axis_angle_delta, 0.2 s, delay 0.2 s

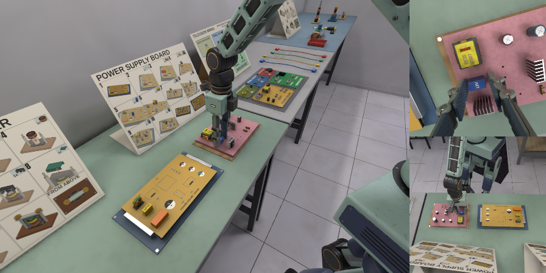R 514 193 42, 0 0 -100, 50 -87 0, 38. Base. Camera -6 490 528, 71 -32 -63, -43 -90 -3

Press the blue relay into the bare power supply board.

position: 0.0 0.0 -0.1; gripper: 0.0
base: 0.0 0.0 0.0
